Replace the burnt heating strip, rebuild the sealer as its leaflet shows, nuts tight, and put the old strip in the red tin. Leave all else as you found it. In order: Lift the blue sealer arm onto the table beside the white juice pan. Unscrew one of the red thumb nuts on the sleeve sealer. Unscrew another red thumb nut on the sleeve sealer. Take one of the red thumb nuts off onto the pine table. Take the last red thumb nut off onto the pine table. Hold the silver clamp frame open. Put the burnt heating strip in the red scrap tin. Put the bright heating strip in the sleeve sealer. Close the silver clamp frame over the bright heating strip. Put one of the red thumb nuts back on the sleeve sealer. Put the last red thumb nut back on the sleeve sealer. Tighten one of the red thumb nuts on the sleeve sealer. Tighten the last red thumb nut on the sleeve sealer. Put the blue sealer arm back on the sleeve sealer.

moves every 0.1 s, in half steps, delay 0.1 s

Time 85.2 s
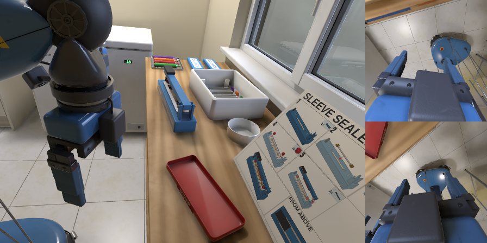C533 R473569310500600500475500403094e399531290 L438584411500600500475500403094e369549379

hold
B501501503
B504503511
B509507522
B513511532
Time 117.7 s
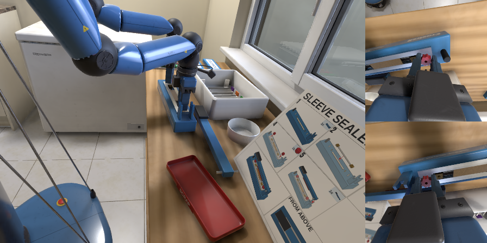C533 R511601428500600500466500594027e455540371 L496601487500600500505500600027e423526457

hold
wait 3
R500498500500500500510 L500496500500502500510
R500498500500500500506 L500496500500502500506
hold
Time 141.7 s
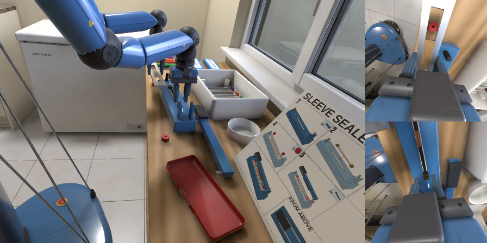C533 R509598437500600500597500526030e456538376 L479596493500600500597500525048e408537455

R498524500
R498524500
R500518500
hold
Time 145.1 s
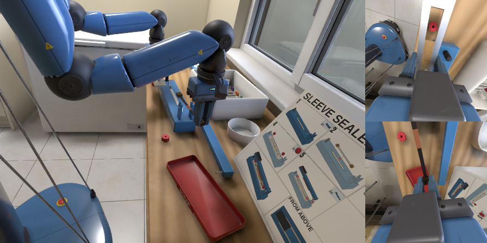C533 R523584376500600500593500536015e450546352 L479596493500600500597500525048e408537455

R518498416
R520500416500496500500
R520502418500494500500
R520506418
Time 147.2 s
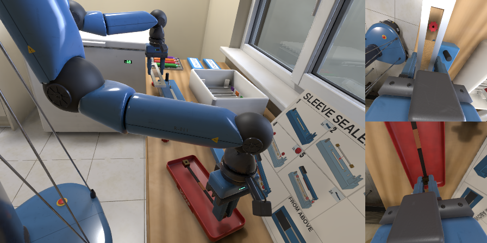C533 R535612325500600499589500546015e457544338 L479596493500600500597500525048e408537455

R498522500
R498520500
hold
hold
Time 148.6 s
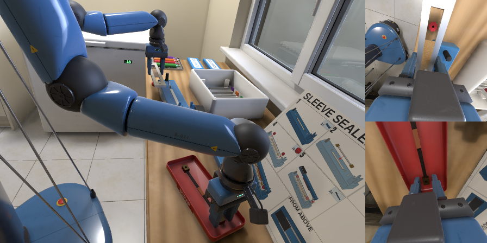C533 R536616325500600500589500545030e458544338 L479596493500600500597500525048e408537455

R493454445500550500500
R493468420500574500500
R491486403500590500500
R488496396502598500500
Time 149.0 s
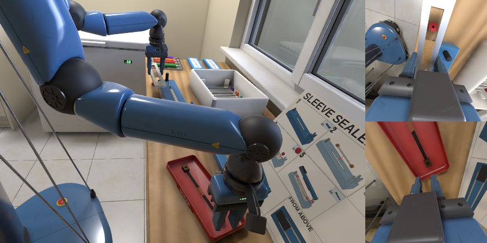C533 R535607314500600500599500512026e457544335 L479596493500600500597500525048e408537455

R487500394500600500500
R487500392498600500500
R487498394498600500500
R488498396500598500500
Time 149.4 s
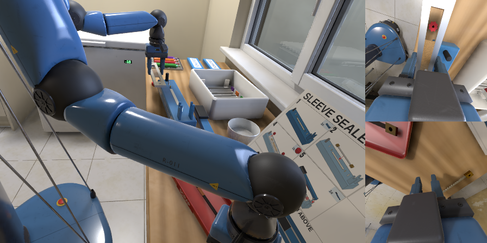C533 R532607291500600500580500441026e460541327 L479596493500600500597500525048e408537455

R489498401500594500500
R491502420500576500500
R492510447500548500500
R496514472498524500500
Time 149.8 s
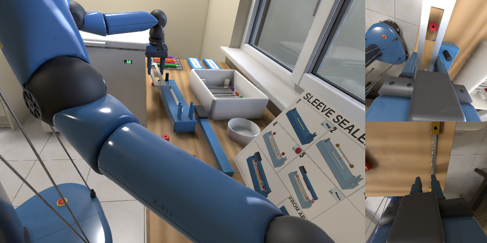C533 R529607270500600501525501403026e465536316 L479595493500600500597500525048e408537455

R500514492498510501500
R500510500
hold
hold
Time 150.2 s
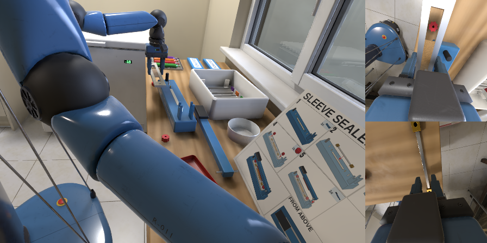C533 R529610267500600500513500401026e467535313 L479596493500600500597500525048e408537455

hold
R503512503
R505522503
R503526503
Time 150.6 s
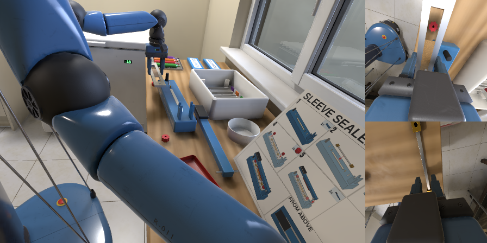C533 R529612267500600500514500401026e467534313 L479595493500600500597500525048e408537455

R502524500500502498500
R500520500
R499516498
R498510500
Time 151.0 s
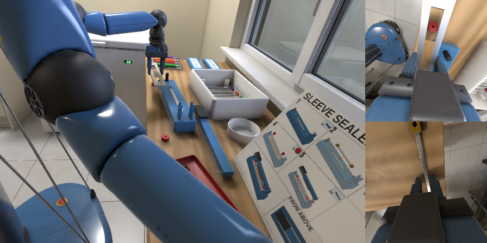C533 R530617267500600500513500401026e469533312 L479596493500600500597500525048e408537455

hold
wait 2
R500500500500500500474
hold
hold
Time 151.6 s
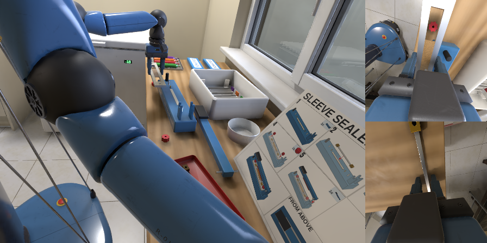C533 R530618267500600500513500401026e469533312 L479596493500600500597500525048e408537455

hold
hold
hold
R500492500 L500490508
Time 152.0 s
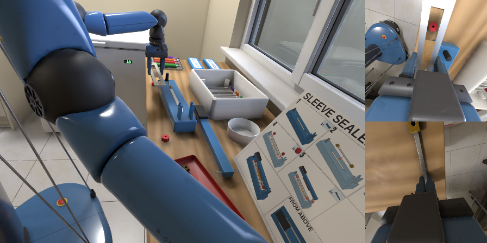C533 R530618267500600500513500401007e469533312 L479596493500600500597500525048e408537455

R500482502 L501476523
R499466514500502500500 L502468544
R494448534500506500500 L500472566
R492436551500510500500 L501482581
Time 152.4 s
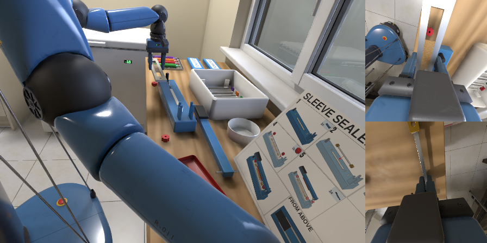C533 R530613269501600500511500401007e467534314 L479591500500600500597500525048e410535458

R489432569500514500500 L502492585
R487432579501518502500 L503498573
R486432583501518502500 L502498552
R488434583502518500500 L499496529
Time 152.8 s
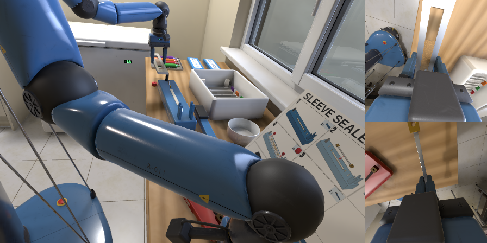C533 R527598285500600499500499400007e459541324 L479590516500600499597500525048e415527468

R488436583502518500500 L499496512
R488448582502518500500
R488466583502518500500
R487484585502518500500
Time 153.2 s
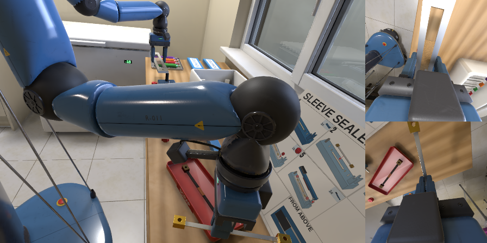C533 R525585303501600500487500401007e453545332 L479589519500600500597500525048e416525470

R488494583500518500500
R488498583500518500500
R488500583502518500500
R488500582502516500500
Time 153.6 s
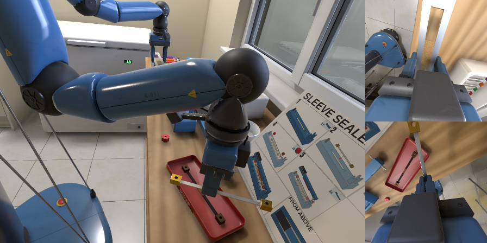C533 R522584322500600499473499404007e447547338 L479590519500600500597500525048e416525470

R486500581502516500500
R488500583502518500500
R488500583502518500500
R488498583500518498500
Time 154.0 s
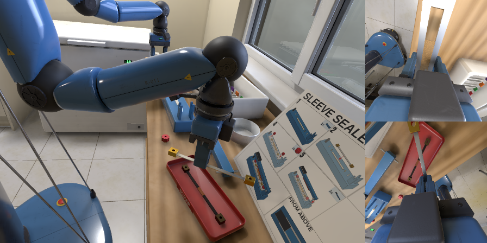C533 R519584340500600500460500408007e443548342 L479590519500600500597500525048e416525470

R486498581500518498500
R486500581502516500500
R488500582502516500500
R488500583502518500500
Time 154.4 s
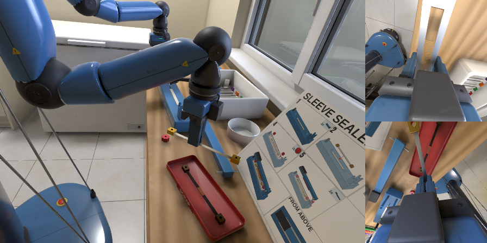C533 R517584358500600500449500414007e441548345 L479590519500600500597500525048e416525470

R488498583502518500500
R488498583502518500500
R488500582500518500500
R488500582500516500500
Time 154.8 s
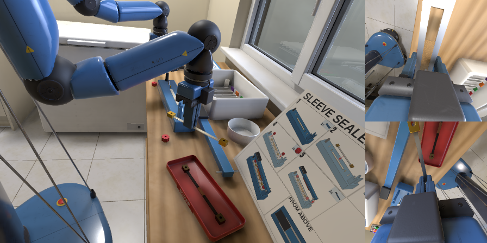C533 R514584377500600500437500422007e442548349 L479590519500600500597500525048e416525470

R488498582502516500500
R488498582502518500500
R488498583502518499500
R488498583502518499500
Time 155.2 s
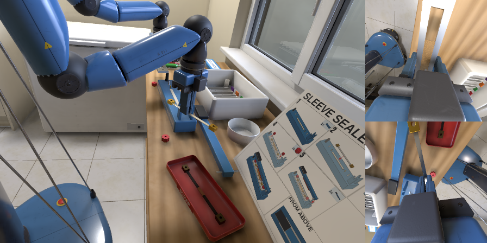C533 R512584395500600499427500431007e445547354 L479590519500600500597500525048e416525470

R488498582500518500500
R488498582500516500500
R486500583502516500500
R486500583502518500500
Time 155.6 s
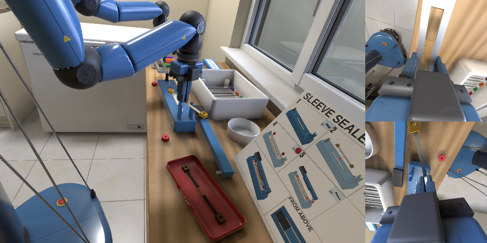C533 R509584413500600499419500442007e449544362 L479590519500600500597500525048e416525470

R488498582502518500500
R488496582500518500500
R488498583500518500500
R488498583502516499500
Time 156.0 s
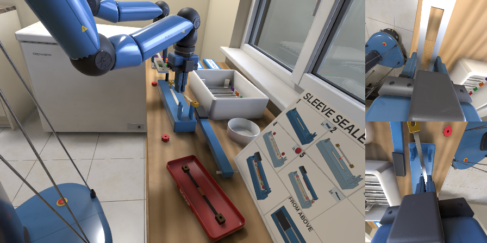C533 R506584432500600499411500454007e453540372 L479590519500600500597500525048e416525470

R488498582502516499500
R488504582502518500500
R488514582502518500500
R488530573500516500500
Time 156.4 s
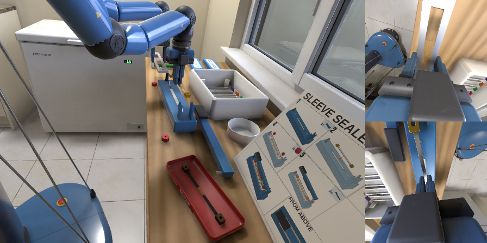C533 R504585450500600500406500466007e457534384 L479590519500600500597500525048e416525470

R491548562500512498500
R493554544502508499500
R496548524502506500500
R498534508
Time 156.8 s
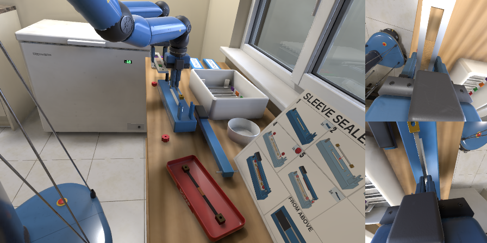C533 R502596462500600499403500474007e459526395 L479590519500600500597500525048e416525470

R500518500
R500510498
hold
hold
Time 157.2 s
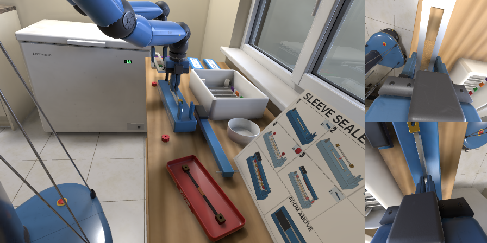C533 R502600463500600500403500475007e460524397 L479590519500600500597500525048e416525470

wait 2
R499498498
hold
R499498498
hold
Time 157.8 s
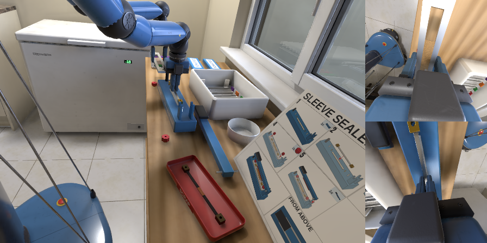C533 R502600463500600500403500475007e460524396 L479590519500600500597500525048e416525470

hold
hold
R500502500
R500504500
R500506500
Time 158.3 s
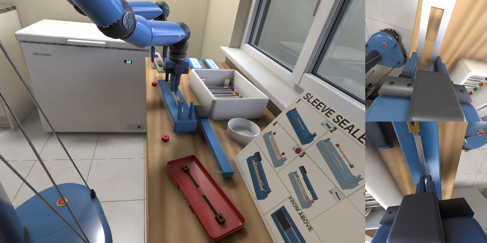C533 R502600463500600500403500475007e460524396 L479590519500600500597500525048e416525470

R499510498
R499514498
R500516500
R500514500
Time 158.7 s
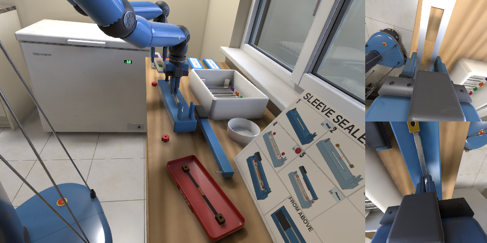C533 R502603462500600500403500475007e461524397 L479590519500600500597500525048e416525470

R500510500
hold
hold
hold
R499504498500500500519
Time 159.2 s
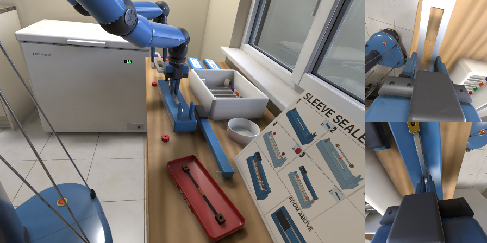C533 R502605463500600500403500475007e461522398 L479590519500600500597500525048e416525470

hold
hold
hold
R498502500
hold
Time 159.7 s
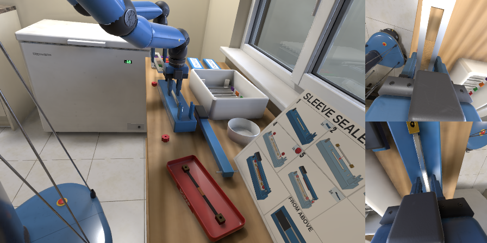C533 R502605462500600500403500475026e461523398 L479590519500600500597500525048e416525470

R500484500
R500462500500498500500
R499440487500482500518 L503498488
R497420468500456500500 L512498468
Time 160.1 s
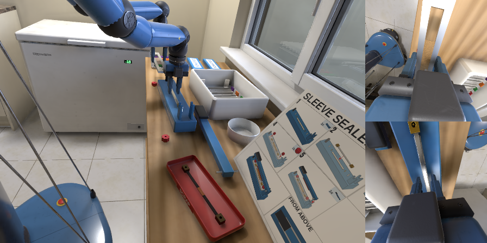C533 R502601463500600500403500474026e460524397 L479590519500600500597500525048e416525470

R497424446500430500500 L522496444
R495444429500406500500 L530496419
R495468420498392500500 L536498404
R495486419498390500500 L537500400
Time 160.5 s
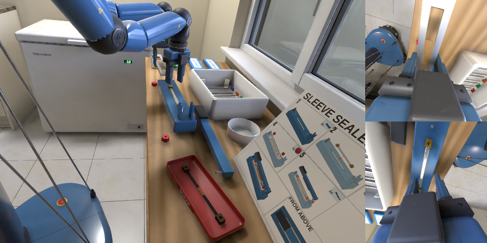C533 R501586452501600501428501431044e456533386 L484589508500600500597500525048e416528464

R495498420498388501500 L538498402
R495502420498388501500 L538498402
R495502420498390500500 L538498402
R495500420498390500500 L538498402
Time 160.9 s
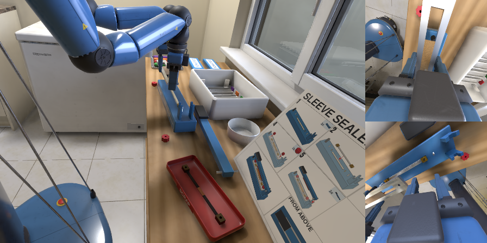C533 R500585435500600501503501400044e451541373 L492589486500600500597500525048e419530455

R495500420498390500500 L535498406
R496500423498392500500 L534502412
R496506425498394500500 L528512427
R495516427498396500500 L518530451
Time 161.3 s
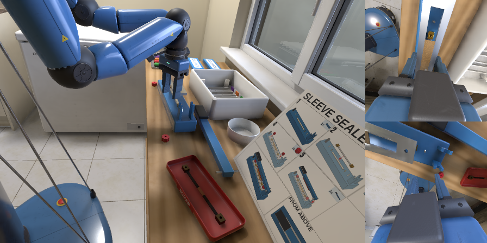C533 R499585418500600500576500435044e445545362 L500590465500600500597500525048e423529446

R495532429498398500500 L510536476
R495560435498406500500 L504528493
R496580450500426500500 L500516498
R497582470500456500500
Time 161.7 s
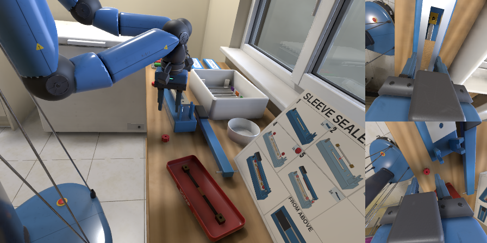C533 R498592402500600500600500505044e437548352 L503596458500600500597500525048e425528444

R499568487498482500500
R501544496
R500522500
hold
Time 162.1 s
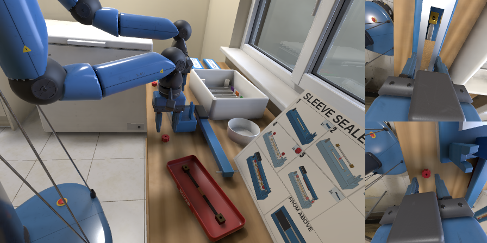C533 R498607398500600500597500525044e435549349 L503597458500600500597500525048e425528444

R498500500
hold
hold
L500500500
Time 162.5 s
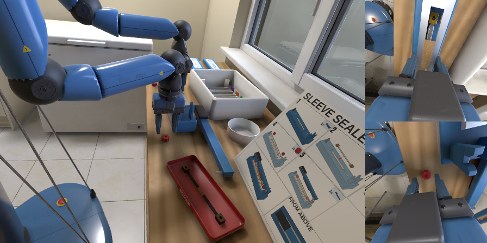C533 R498608398500600500597500525044e435549349 L503597458500600500597500525048e425528444

L500504500
L500508500
L498512500
L498520500
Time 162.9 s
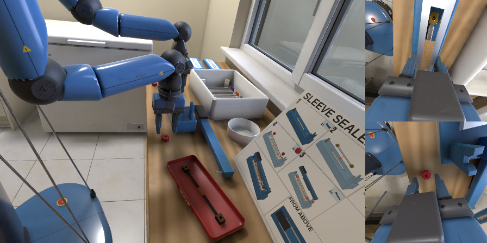C533 R498608398500600500597500525044e435549349 L503599458500600500597500525048e425527444

L500524500
L500522500
L500514500
L500506500
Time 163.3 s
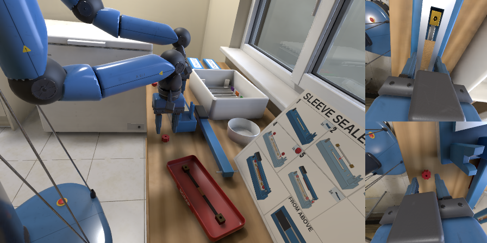C533 R498608398500600500597500525044e435549349 L503604458500600500597500525048e427526444

hold
L498500500
hold
L498502500500500500517
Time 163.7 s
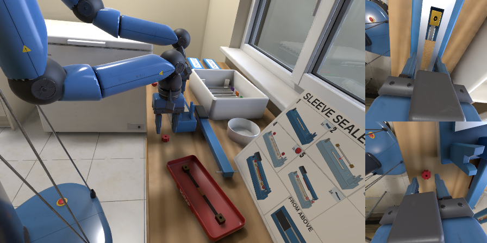C533 R498608398500600500597500525044e435549349 L503605458500600500597500525048e427526444

hold
hold
L500500500
L500496500500500500480
L499476504
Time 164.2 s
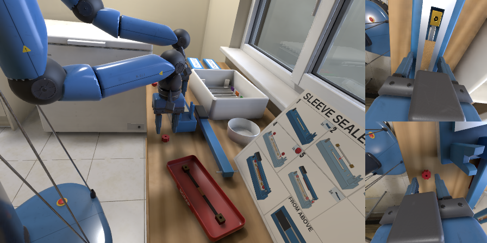C533 R498608398500600500597500525044e435549349 L503605458500600500597500525065e427526444

L493454513
L480438538
L466436564
L455456584
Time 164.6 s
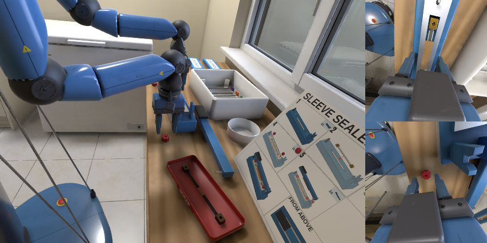C533 R498608398500600500597500525044e435549349 L501596462501600500597499525050e423529445

L450482597
L449496601
L447500600501500502500
L449502599
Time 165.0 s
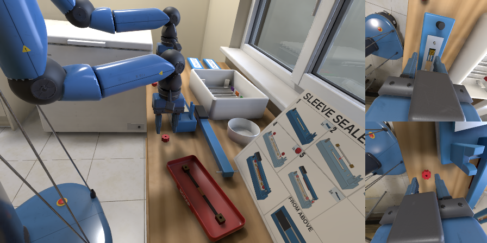C533 R498608398500600500597500525044e435549349 L491590482501600499597500525045e416532453

L450508595
L453530590
L459554576
L474568549
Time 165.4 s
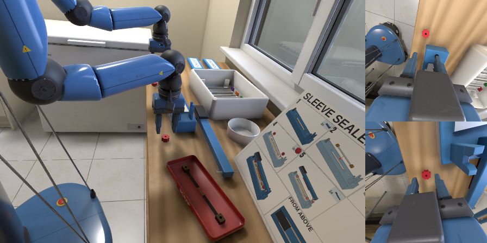C533 R498608398500600500597500525044e435549349 L480593503500600500597500525045e412532461

L488568524
L496548507
L500524500
L502510499
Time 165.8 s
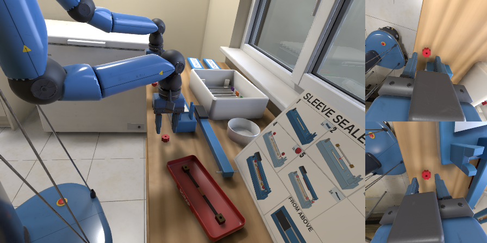C533 R498608398500600500597500525044e435549349 L476607510499600500597501525045e413530465

hold
hold
hold
R500520500 L500520498
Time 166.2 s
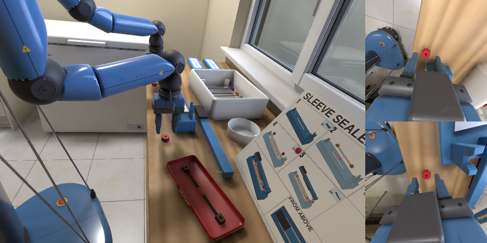C533 R498608398500600500597500525044e435549349 L477608510500600500597500525045e413530465

R500538500 L500538498
R500542498 L502542500
R500536500 L502534500
R500520500 L500520500
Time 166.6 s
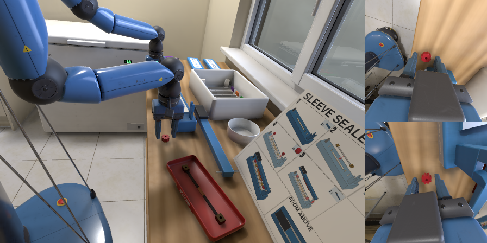C533 R498615398500600500597500525044e435549350 L477615510500600500597500525045e416527467

hold
hold
hold
R500500500500498500460 L498498500500500500460
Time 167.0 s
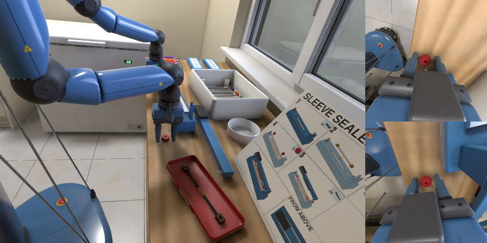C533 R498617398500600500597500525044e435549350 L477617510500600500597500525045e417526468

R500500500500498500460 L500500500500500500460
R500500500500500500460 L500500500500500500460
hold
R500500500500500500463
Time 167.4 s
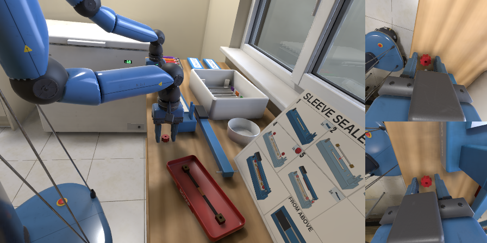C533 R498617398500600500597500526037e435549350 L477617510500600500597500525044e417526468

L500500500500500500471
R500496500 L500496500
R500480500 L500482500
R498460500 L500464500
